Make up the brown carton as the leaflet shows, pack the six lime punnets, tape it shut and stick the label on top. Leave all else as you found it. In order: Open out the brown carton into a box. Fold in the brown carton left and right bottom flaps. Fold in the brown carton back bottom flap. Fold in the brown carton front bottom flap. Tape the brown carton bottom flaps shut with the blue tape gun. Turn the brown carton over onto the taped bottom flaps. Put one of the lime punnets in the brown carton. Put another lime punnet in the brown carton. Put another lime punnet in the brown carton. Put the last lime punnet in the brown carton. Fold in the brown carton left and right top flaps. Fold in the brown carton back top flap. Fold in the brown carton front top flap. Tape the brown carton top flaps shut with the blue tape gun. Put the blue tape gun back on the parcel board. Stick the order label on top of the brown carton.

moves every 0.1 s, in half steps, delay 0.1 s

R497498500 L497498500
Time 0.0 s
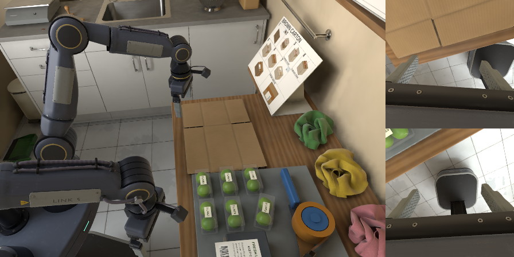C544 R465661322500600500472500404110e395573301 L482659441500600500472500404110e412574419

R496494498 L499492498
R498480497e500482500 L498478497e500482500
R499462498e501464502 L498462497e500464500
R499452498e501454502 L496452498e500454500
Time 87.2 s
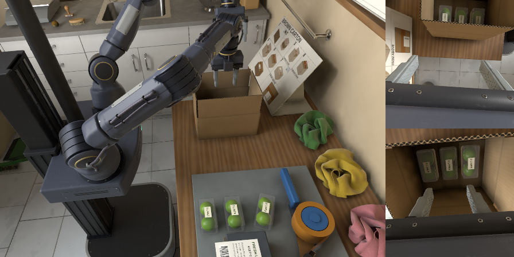C544 R523643457500600500600500508060e482590390 L530628503502593462400500494110e451579516

R503476408500502500500
R509502386
R506504383500502500500
R505504384e484486406
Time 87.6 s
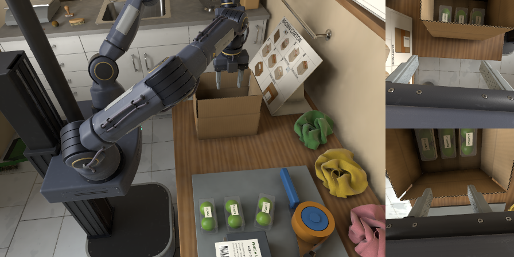C544 R524640437500600500600500507063e479584372 L531628503502593462400500494110e451579516

R504506387500502500500e481492412
R501522382e475494410
R494536380e467494411
R489544381e464494416
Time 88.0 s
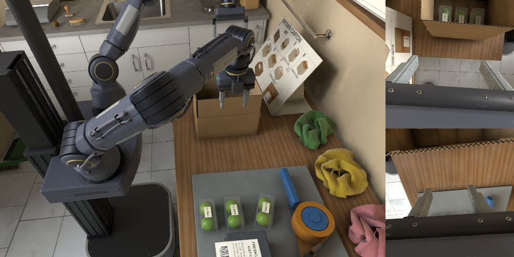C544 R525645413500600500600500506063e474582353 L530628503502593462400500494110e451579516

R490544378500502500500e461496421
R489544381e460498430
R491546379e459500436
R491546379e458502441
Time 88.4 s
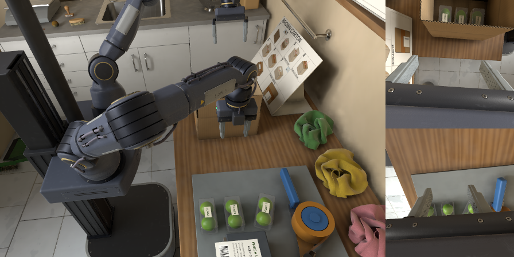C544 R523654388500600501600500505063e464581337 L530628503502593462400500494110e451579516

R491544382498502501500e460506447
R489544381e463508450
R491544382e464510455
R489546381e465512456
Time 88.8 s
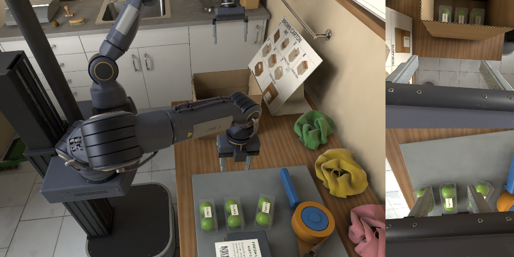C544 R521664363500600500600500504063e456582326 L530628502502593462400500494110e451579516

R491542389499502498500e472516461
R492524429e483510475
R495510471e495506491
Re503502500
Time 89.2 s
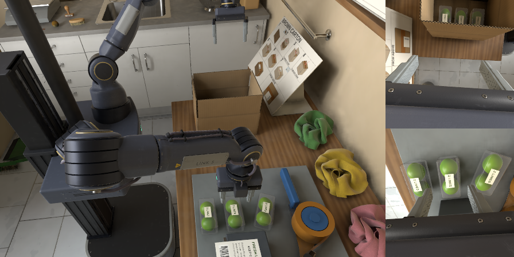C544 R520670348500600500600500503063e451584321 L530628502502593462400500494110e451579516

R500498503500500500500
hold
R498504501
R497532502500498500500
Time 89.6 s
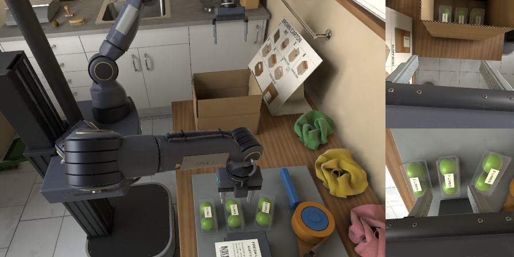C544 R521670348500600500600500503063e452585321 L530628502502593462400500494110e451579516

R497562502
R497568502500498500500
R497560502
R498550501
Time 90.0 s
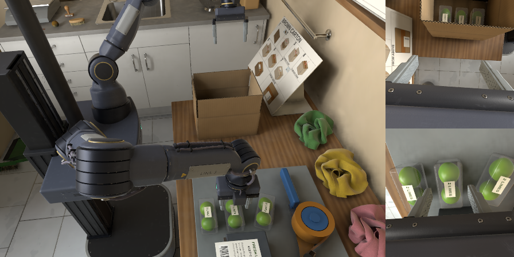C544 R520683348500600500600500505063e456590319 L531628502502593462400500494110e451579516

R497546500
R497530500
hold
hold
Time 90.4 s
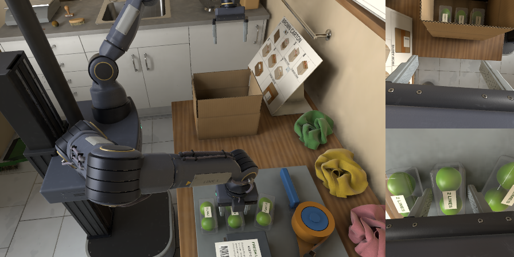C544 R520690348500600500600500505063e458593319 L530628502502593462400500494110e451579516

R497498500500500500483
hold
R498500501
R498500501
hold
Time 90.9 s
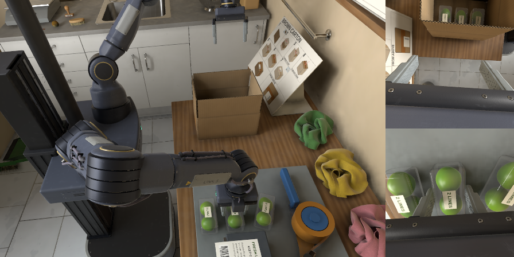C544 R520690348500600500600500505052e458593319 L530628502502593462400500494110e451579516

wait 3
R498456501
R498414501e473464508
R500386500e464452513
R497392505e471458515
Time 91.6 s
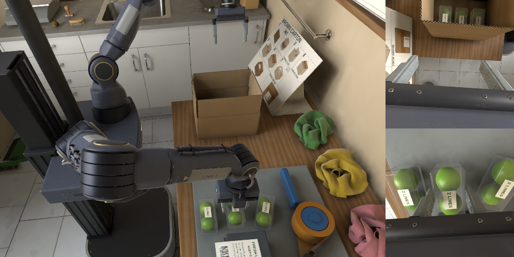C544 R520679348500600500600500505052e453587320 L531628502502593462400500494110e451579516

R495406542e487464526
R492424586e505470535
R490434610e517476540
R490436610500498500500e521480539
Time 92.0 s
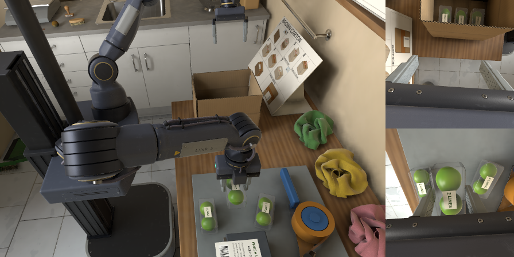C544 R519661360500600500600500505052e452579327 L530628502502593462400500494110e451579516

R489436608e524484540
R488434610e526486543
R488436607e532490546
R490436610e535494551
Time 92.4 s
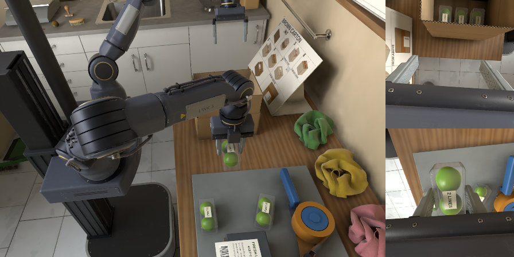C544 R517647382500600500600500506052e457576336 L530628502502593462400500494110e451579516

R489438608500498500500e538496554
R489440611e541500562
R487452612
R488468614
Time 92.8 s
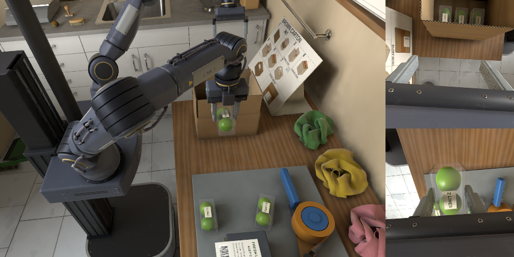C544 R516635405500600500600500506052e465576348 L530628502502593462400500494110e451579516

R489482618
R487492625
R487498625502498499500e543522593
R486500624e537526598
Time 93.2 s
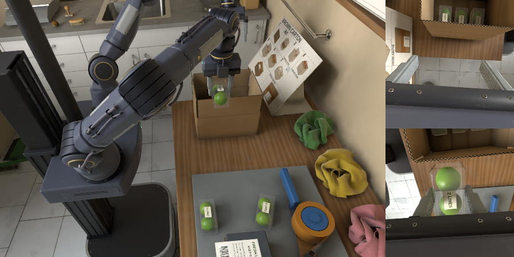C544 R513632430500600499600501506052e474578366 L530628503502593462400500494110e451579516

R487500625
R488498614
R490498574
R496498527
